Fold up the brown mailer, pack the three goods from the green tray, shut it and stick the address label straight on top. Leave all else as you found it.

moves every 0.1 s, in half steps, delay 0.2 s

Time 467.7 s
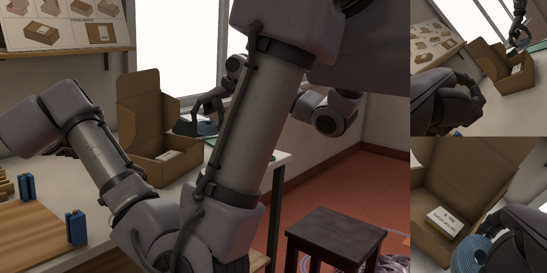C517 R504584544497600494407500537064t515507624i524585625m505586625r488543556l472540551e582560484 L441572429498590544504544410000t533422594i527389621m505460564r489463559l473464554e502566341

R454496447500494500500t500510500i500496500m500494499
R448498446500490500500t501509500m500495499
R441502444500488500500t501510500
R437504443500486500500t501512500m500494499
R437502443500486500500i500495500m500493500
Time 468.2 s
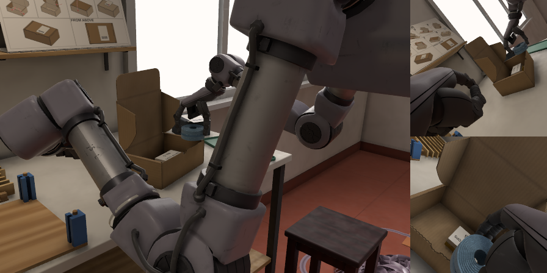C517 R491584529498600494405500531064t515506624i524585625m505587625r488543556l472540551e567562471 L441572429498590544504544410000t533422594i526389621m505460564r489463559l473464554e502566341

R437502443500486500500t501513500
R437504449500488500500
R440520477m500493499
R444538504500498500500
R466556513t501513500i500494500m500492499
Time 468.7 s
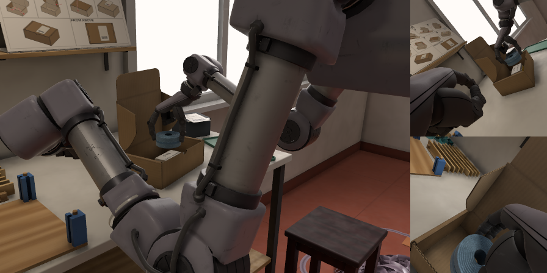C517 R473586514499600493402500519064t515507625i524585625m505587626r488543556l472540551e552559461 L440572429498590544504544410000t533422594i526389621m505460564r489463559l473464554e502566341

R488566508t501514499
R498574502
R500572502t501515499i500494500
R500556502t500513500
R502536502t500511500i500495500m500493499
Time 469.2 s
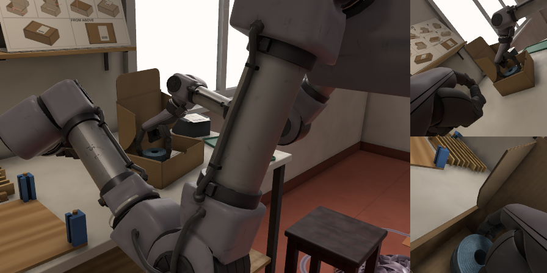C517 R467602516499600493402501519064t515507624i524585625m505587626r488543556l472540551e550557463 L441572429498590544504544410000t533422594i526389621m505460564r489463559l473464554e502566341

Rt500510500i500496500m500494499
R502504500t501507500i500497500m500496499
Rt500503500i500499500m500499500
Rt501500500i500501500m500500501
Rt500499500m500501500
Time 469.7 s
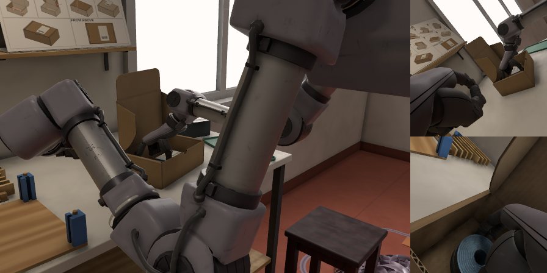C517 R467609516499600493402500519065t515506624i524585625m505587625r488543556l472540551e551558463 L440572429498590544504544410000t533422594i527389621m505460564r489463559l473464554e502566341

Ri500501500
Rt500499500i500501500m500501500
Rt500497500i500503500m500503500
Rt500494500i501508500m500506500r500499503l500499502
Rt500493500i501510500m500508500r500499505l500499504
